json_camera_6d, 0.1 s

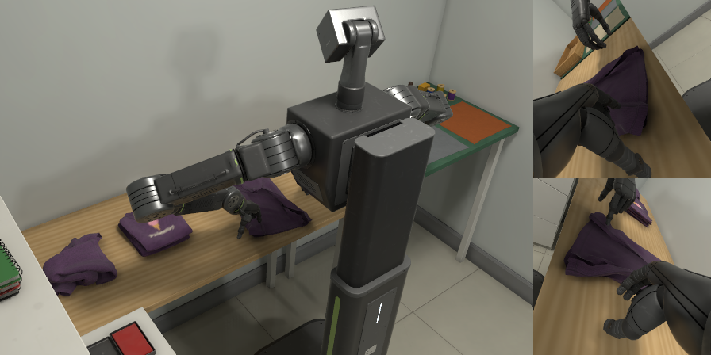R 158 44 1851, -4 81 59, -99 3 -10, 38, tips 13 14 104, 17 64 106, 3 65 105, -10 65 102, -24 67 91. L -51 153 1729, -3 81 59, -62 44 -64, 59, tips 13 11 103, 13 -86 105, 5 -36 64, -8 -34 56, -18 -32 52. Base. Camera 1181, 3 -81 -59
{"right": {"position": [0.158, 0.044, 1.851], "rotation": [0.104, 0.589, -0.801, -0.994, 0.032, -0.105], "gripper": 0.038, "thumb": [0.013, 0.014, 0.104], "index": [0.017, 0.064, 0.106], "middle": [0.003, 0.065, 0.105], "ring": [-0.010, 0.065, 0.102], "little": [-0.024, 0.067, 0.091]}, "left": {"position": [-0.051, 0.153, 1.729], "rotation": [0.781, 0.388, -0.489, -0.624, 0.443, -0.644], "gripper": 0.059, "thumb": [0.013, 0.011, 0.103], "index": [0.013, -0.086, 0.105], "middle": [0.005, -0.036, 0.064], "ring": [-0.008, -0.034, 0.056], "little": [-0.018, -0.032, 0.052]}, "base": [0.000, 0.000, 0.000]}

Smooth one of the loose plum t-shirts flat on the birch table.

{"right": {"position": [0.155, 0.051, 1.843], "rotation": [0.138, 0.587, -0.798, -0.988, 0.028, -0.151], "gripper": 0.036, "thumb": [0.013, 0.014, 0.105], "index": [0.017, 0.063, 0.106], "middle": [0.004, 0.064, 0.105], "ring": [-0.010, 0.064, 0.102], "little": [-0.024, 0.066, 0.091]}, "left": {"position": [-0.050, 0.152, 1.726], "rotation": [0.764, 0.404, -0.503, -0.643, 0.424, -0.637], "gripper": 0.059, "thumb": [0.013, 0.011, 0.103], "index": [0.013, -0.089, 0.104], "middle": [0.005, -0.036, 0.064], "ring": [-0.008, -0.034, 0.056], "little": [-0.017, -0.032, 0.051]}, "base": [0.000, 0.000, 0.000]}
